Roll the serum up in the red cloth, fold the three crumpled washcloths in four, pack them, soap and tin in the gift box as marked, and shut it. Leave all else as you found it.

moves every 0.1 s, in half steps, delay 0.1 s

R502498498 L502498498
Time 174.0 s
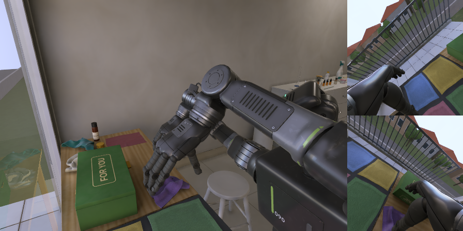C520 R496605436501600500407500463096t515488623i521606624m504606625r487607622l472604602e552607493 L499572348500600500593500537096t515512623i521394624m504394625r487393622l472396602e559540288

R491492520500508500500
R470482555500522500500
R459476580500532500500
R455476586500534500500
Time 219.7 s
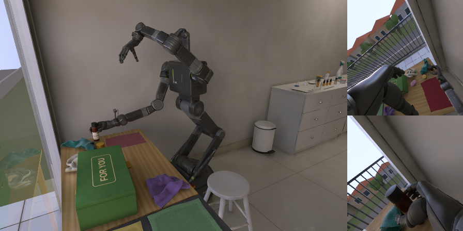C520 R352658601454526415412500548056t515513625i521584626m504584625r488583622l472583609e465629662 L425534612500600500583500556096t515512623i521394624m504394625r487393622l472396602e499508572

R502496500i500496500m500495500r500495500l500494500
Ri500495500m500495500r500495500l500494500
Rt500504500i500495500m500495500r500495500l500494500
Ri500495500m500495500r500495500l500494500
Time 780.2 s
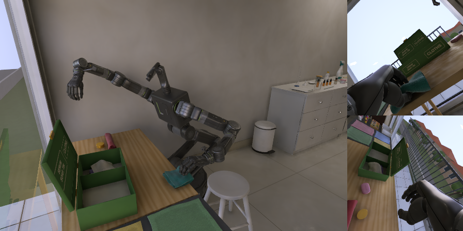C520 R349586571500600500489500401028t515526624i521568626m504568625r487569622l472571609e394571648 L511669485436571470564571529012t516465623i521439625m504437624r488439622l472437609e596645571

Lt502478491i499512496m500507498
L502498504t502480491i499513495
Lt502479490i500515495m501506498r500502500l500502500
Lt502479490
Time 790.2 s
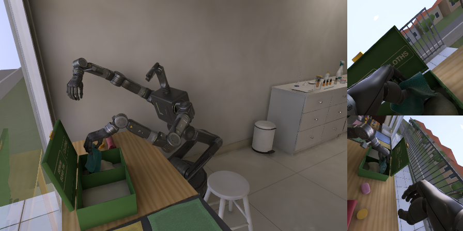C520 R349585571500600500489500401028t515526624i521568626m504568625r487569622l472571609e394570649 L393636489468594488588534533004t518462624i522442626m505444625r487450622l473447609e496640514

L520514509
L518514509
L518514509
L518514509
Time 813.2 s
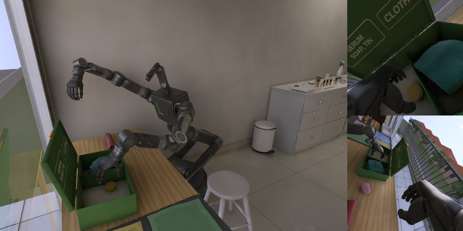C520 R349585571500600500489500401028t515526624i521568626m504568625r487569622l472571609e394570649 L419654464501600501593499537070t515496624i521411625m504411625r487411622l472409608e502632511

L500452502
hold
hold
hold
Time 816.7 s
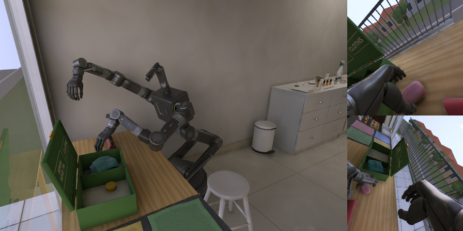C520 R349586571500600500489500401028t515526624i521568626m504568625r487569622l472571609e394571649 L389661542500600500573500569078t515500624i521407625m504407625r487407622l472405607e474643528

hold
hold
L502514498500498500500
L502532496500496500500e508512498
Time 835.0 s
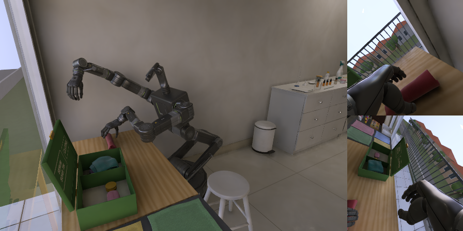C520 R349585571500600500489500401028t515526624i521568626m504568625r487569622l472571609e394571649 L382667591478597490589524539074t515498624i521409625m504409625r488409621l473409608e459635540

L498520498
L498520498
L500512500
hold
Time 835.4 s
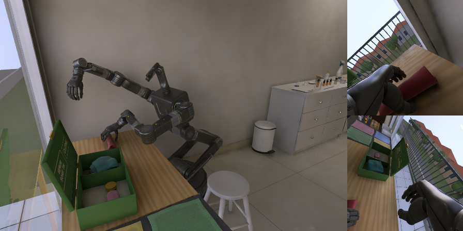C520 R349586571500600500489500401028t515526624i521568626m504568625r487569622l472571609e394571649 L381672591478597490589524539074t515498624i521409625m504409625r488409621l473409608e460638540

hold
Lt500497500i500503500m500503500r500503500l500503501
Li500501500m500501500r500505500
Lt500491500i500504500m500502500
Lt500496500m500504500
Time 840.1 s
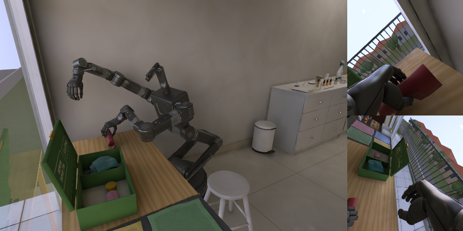C520 R349586571500600500489500401028t515526624i521568626m504568625r487569622l472571609e394571649 L381660591478597490589524539040t516480624i521425626m504425625r487426622l472428609e458632540

hold
hold
hold
hold
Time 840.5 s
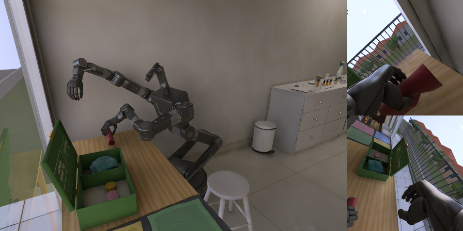C520 R349585571500600500489500401028t515526624i521568626m504568625r487569622l472571609e394571649 L381659591478597490589524539040t516480624i521425626m504425625r487426622l472428609e458631540

hold
hold
hold
hold
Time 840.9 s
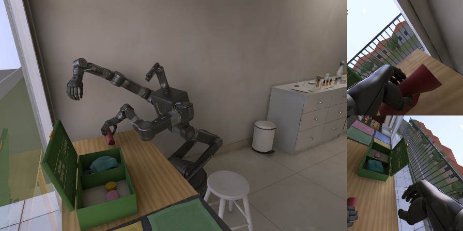C520 R349585571500600500489500401028t515526624i521568626m504568625r487569622l472571609e394571649 L381659591478597490589524539040t516480624i521425626m504425625r487426622l472428609e458631540

hold
hold
hold
L504468498
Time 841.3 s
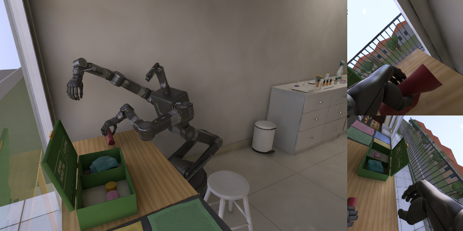C520 R349585571500600500489500401028t515526624i521568626m504568625r487569622l472571609e394571649 L381659591478597490589524539040t516480624i521425626m504425625r487426622l472428609e458631540

L506440492
L507430486498500502500
L509436478e507466484
L511440468e513466477
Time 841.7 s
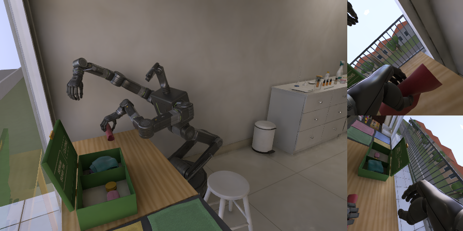C520 R349585571500600500489500401028t515526624i521568626m504568625r487569622l472571609e394571649 L382647588477597490589525539040t516480624i521425626m504425625r487426622l472428609e458625538

L512442461e519472473
L514446453e523478471
L514450447500500502500e529480467
L516454441e535484463
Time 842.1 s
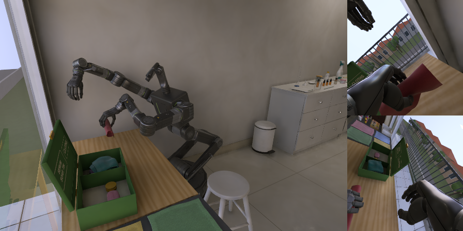C520 R349586571500600500489500401028t515526624i521568626m504568625r487569622l472571609e394571649 L384637580477597490589525539040t516480624i521425626m504425625r487426622l472428609e461620534

L515456435e537486463
L517460429e541488462
L517462425e545490462
L519464421498500502500e551494462
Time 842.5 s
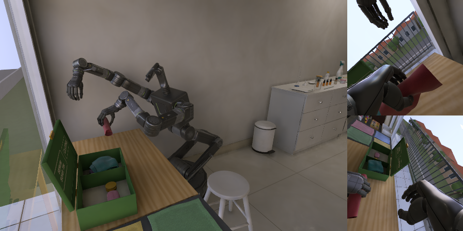C520 R349586571500600500489500401028t515526624i521568626m504568625r487569622l472571609e394571649 L388628563476597490589526539040t516480624i521425626m504425625r487426622l472428609e472616524

L521470417e553498464
L521474413e553500466
L519478411e553502468
L518478409500500502500e553502472
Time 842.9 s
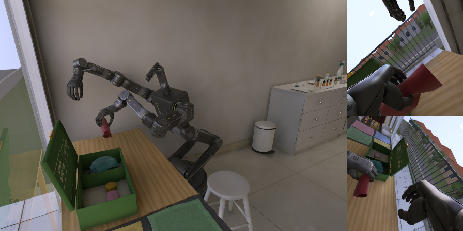C520 R349586571500600500489500401028t515526624i521568626m504568625r487569622l472571609e394571649 L392623545476596489589526538040t516480624i521425626m504425625r487426622l472428609e483616516

L520480407e553504474
L522484405e551504478
L520488403498498502500e547506480
L520486403e543504484
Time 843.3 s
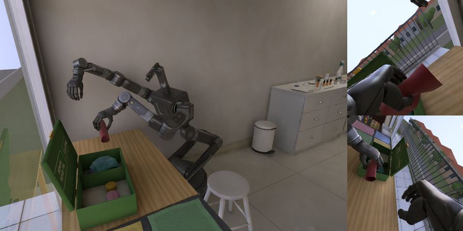C520 R349585571500600500489500401028t515526624i521568626m504568625r487569622l472571609e394571649 L396620524475596489588528539040t516480624i521425626m504425625r487426622l472428609e494616511

L520492403e539506486
L518492403e536504491
L518498405500500502500e530506493
L520498403
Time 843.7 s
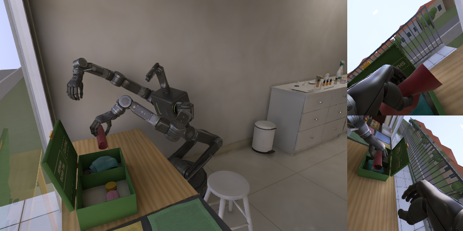C520 R349585571500600500489500401028t515526624i521568626m504568625r487569622l472571609e394570649 L399619503474596489588528539040t516480624i521425626m504425625r487426622l472428609e502617509

L520502405
L516502409
L517506413498500502500
L517506415
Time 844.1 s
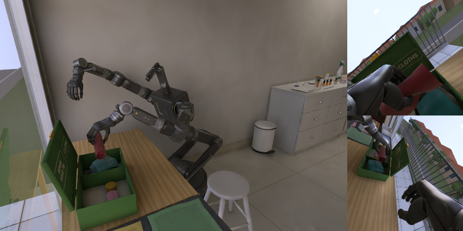C520 R349586571500600500489500401028t515526624i521568626m504568625r487569622l472571609e394571649 L403621483474596489588529538040t516480624i521425626m504425625r487426622l472428609e506618508

L515508417
L513510421
L513512425
L511514431
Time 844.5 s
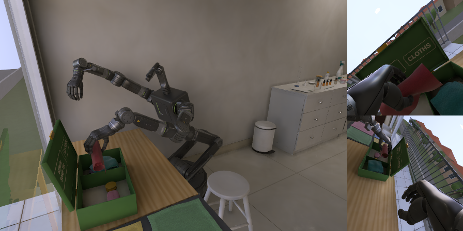C520 R349585571500600500489500401028t515526624i521568626m504568625r487569622l472571609e394570649 L406624465473596489588529538040t516480624i521425626m504425625r487426622l472428609e505619508

L511516435498498502500
L510518442
L510520446
L506520454498500502500
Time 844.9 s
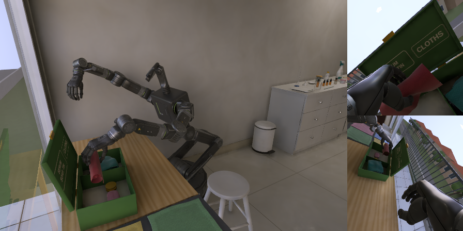C520 R349585571500600500489500401028t515526624i521568626m504568625r487569622l472571609e394570649 L408629451472595488587530539040t516480624i521425626m504425625r487426622l472428609e500618509

L504520460
L503522466
L501526474498500500500
L495532484
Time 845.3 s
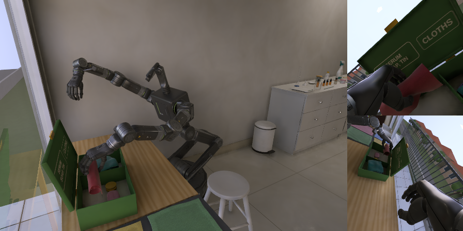C520 R349585571500600500489500401028t515526624i521568626m504568625r487569622l472571609e394570649 L409635442472595488587531538040t516480624i521425626m504425625r487426622l472428609e494617511

L492536492
L488542498
L490542498
L492540500
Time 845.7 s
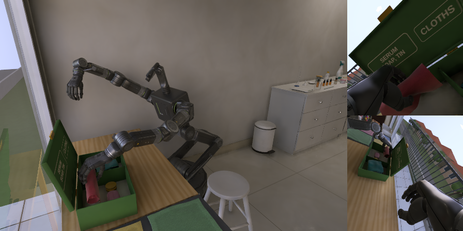C520 R349585571500600500489500401028t515526624i521568626m504568625r487569622l472571609e394570649 L406645440472595488587531538040t516480624i521425626m504425625r487426622l472428609e490619513

L494536500
L494534502
L494530504
L498518506
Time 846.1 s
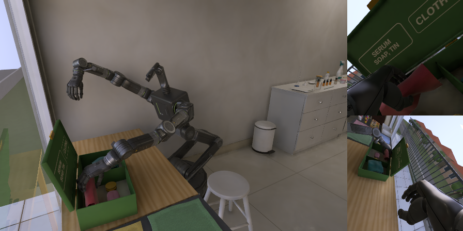C520 R349585571500600500489500401028t515526624i521568626m504568625r487569622l472571609e394570649 L404653439472595488587531538040t516480624i521425626m504425625r487426622l472428609e485620515

hold
hold
hold
L502496506
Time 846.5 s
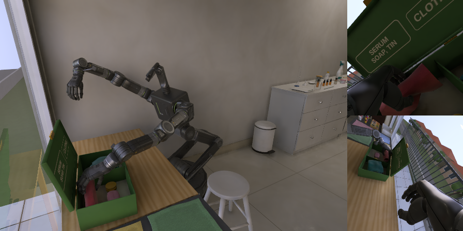C520 R349585571500600500489500401028t515526624i521568626m504568625r487569622l472571609e394570649 L404654439472595487587531538040t516480624i521425626m504425625r487426622l472428609e485620515

hold
hold
hold
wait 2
L504506508
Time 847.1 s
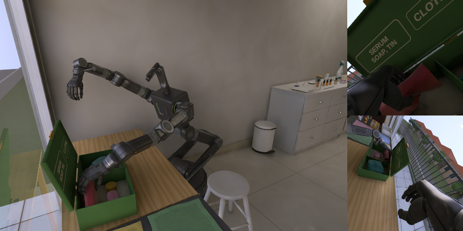C520 R349585571500600500489500401028t515526624i521568626m504568625r487569622l472571609e394570649 L404654439472595487587531538040t516480624i521425626m504425625r487426622l472428609e484619516

L504518508498500502500
L504528508
L504524508
L504516508500500502500
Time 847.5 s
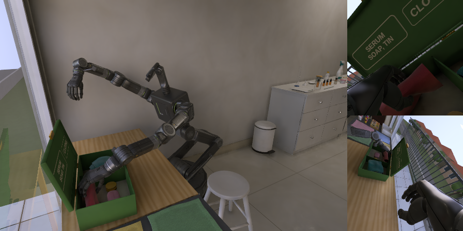C520 R349586571500600500489500401028t515526624i521568626m504568625r487569622l472571609e394570649 L404660439471595487587532538040t516480624i521425626m504425625r487426622l472428609e487625515

L504508508
L504506508
L504504506
L504504506
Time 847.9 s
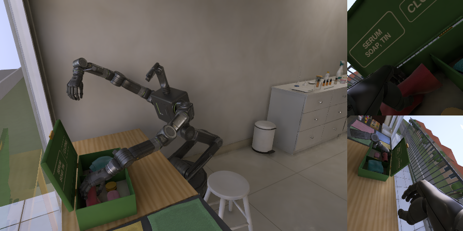C520 R349585571500600500489500401028t515526624i521568626m504568625r487569622l472571609e394570649 L405663440470595487587533538040t516480624i521425626m504425625r487426622l472428609e488627515

L504506508
L506504508500500498500
L510502508502500494500
L512498510502500494500
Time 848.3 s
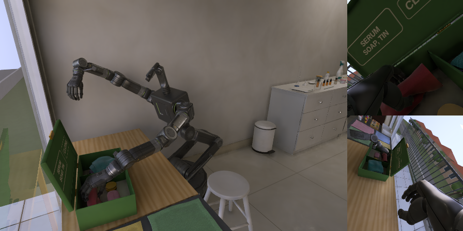C520 R349585571500600500489500401028t515526624i521568626m504568625r487569622l472571609e394570649 L406665440472595488587531538040t516480624i521425626m504425625r487426622l472428609e489628515

L512498512502500494500
L514500509504500494500
L512500510504500494500
L510500510502500494500
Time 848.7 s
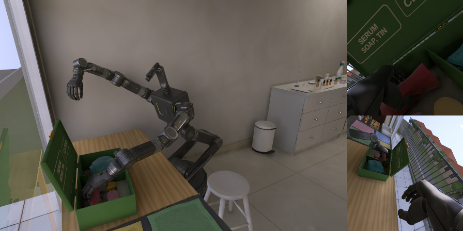C520 R349585571500600500489500401028t515526624i521568626m504568625r487569622l472571609e394570649 L408666441476597490588526539040t516480624i521425626m504425625r487426622l472428609e490628514

L512500510502500494500
L510500508502500494500
L510502508502500494500
L506500508502500496500
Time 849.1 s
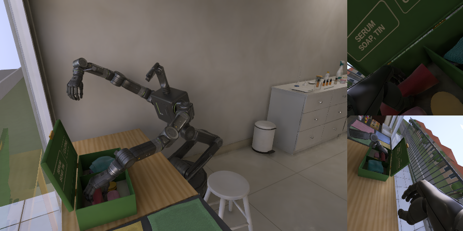C520 R349585571500600500489500401028t515526624i521568626m504568625r487569622l472571609e394570649 L410667442481598491590521539040t516480624i521425626m504425625r487426622l472428609e491628514

L508502508502500496500
L506502508
L504504506500500498500
L502504504500500498500
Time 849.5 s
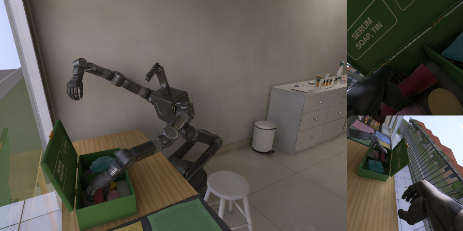C520 R349585571500600500489500401028t515526624i521568626m504568625r487569622l472571609e394570649 L411669442483598492590519539040t516480624i521425626m504425625r487426622l472428609e491629514

L502502506502500498500
hold
hold
hold
hold
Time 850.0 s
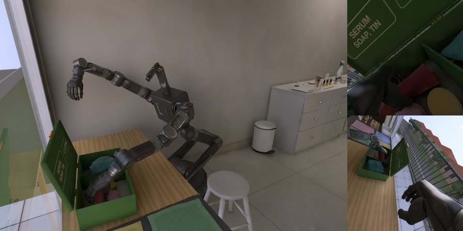C520 R349585571500600500489500401028t515526624i521568626m504568625r487569622l472571609e394570649 L411669442484598493590518539040t516480624i521425626m504425625r487426621l472428609e489628514

hold
hold
L502498504
hold
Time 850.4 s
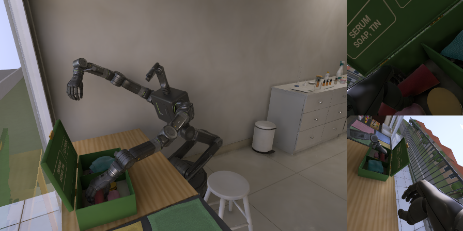C520 R349585571500600500489500401028t515526624i521568626m504568625r487569622l472571609e394571649 L411670442484598493590517540040t516480624i521425626m504425625r487426621l472428609e489627514

L500496506
Lt500484497i499510498r500502500
Lt499491499i500506499m500502500r501500500l500498500
L500496504t499503500i500497500m500496500r500494500l500492500
Lt499506500i500495500m500495500r500493500l501491500
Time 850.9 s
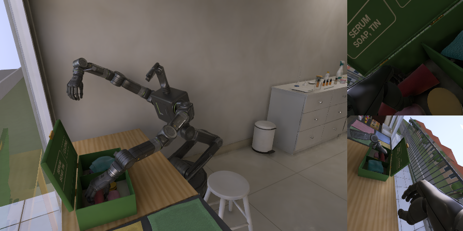C520 R349585571500600500489500401028t515526624i521568626m504568625r487569622l472571609e394571649 L411670442484598493590517540041t516481624i521425625m504425625r487426622l472428609e488627515

Lt499507500i500494500m500494500r500493500l501492500
Li500496500m500497500r500497500l500495500
Lt500503500i500499500
Lt500501500
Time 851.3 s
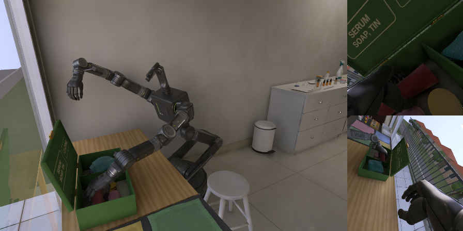C520 R349585571500600500489500401028t515526624i521568626m504568625r487569622l472571609e394570649 L410670442484598493590517540053t515487624i521419625m504419625r487419622l473418609e487626515

Lt500505500i500496500m500495500r500495500l500495500
hold
Lt500504500i500496500
hold
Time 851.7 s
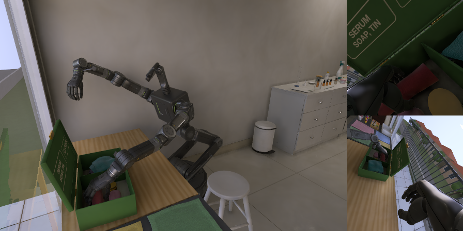C520 R349585571500600500489500401028t515526624i521568626m504568625r487569622l472571609e394570649 L410670442484598493590517540060t515491624i521416626m504415625r487415622l472413609e487626515

L502490506
L502482506
L502476506
L504476506
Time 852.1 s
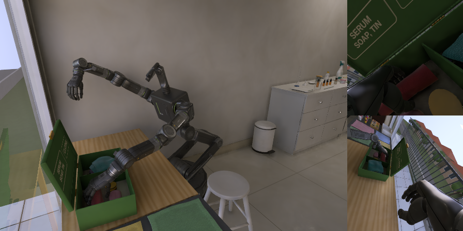C520 R349585571500600500489500401028t515526624i521568626m504568625r487569622l472571609e394570649 L410668442484598493590518540062t515491624i521415626m504415625r487414622l472412609e488626515

L504476506
L504478506
L502474508498500502500e514494493
L504470510496498504500
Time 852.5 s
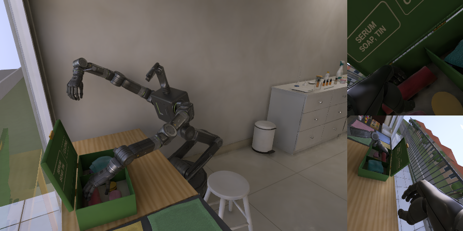C520 R349585571500600500489500401028t515526624i521568626m504568625r487569622l472571609e394570649 L410663442484598493590518540062t515491624i521415626m504415625r487414622l472412609e490625513

L506466510496498506500
L506466512496498508500
L506466512498500508500
L506466510498500506500
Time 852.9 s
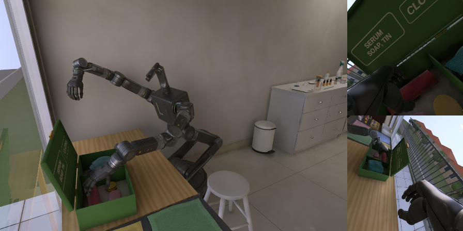C520 R349585571500600500489500401028t515526624i521568626m504568625r487569622l472571609e394571649 L411657443479597490589523540062t515491624i521415626m504415625r487414622l472412609e498626511

L507456514496496508500
L507442522494494512500
L509432530493494514500
L509428532493492514500
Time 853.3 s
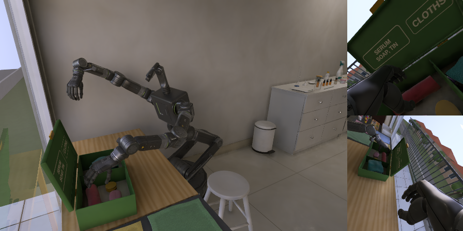C520 R349585571500600500489500401028t515526624i521568626m504568625r487569622l472571609e394571649 L412647446473595486586530542062t515491624i521415626m504415625r487414622l472412609e507627509

L509426532493492514500
L509428530495492514500
L507444524494494510500e522488495
L505472514
